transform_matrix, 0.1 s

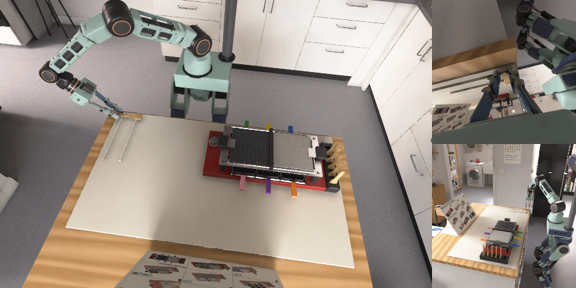R 339 -321 33, 0 70 -71, -100 -1 0, 24. Base. Camera 1040 194 892, -57 -4 -82, -13 99 4
matrix: 0.007 -1.000 -0.003 0.339 -0.711 -0.007 0.703 -0.321 -0.703 -0.003 -0.711 0.033; gripper: 0.024
base: 0.000 0.000 0.000

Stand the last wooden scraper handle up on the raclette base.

matrix: 0.007 -1.000 -0.003 0.339 -0.712 -0.007 0.703 -0.321 -0.703 -0.003 -0.712 0.033; gripper: 0.007
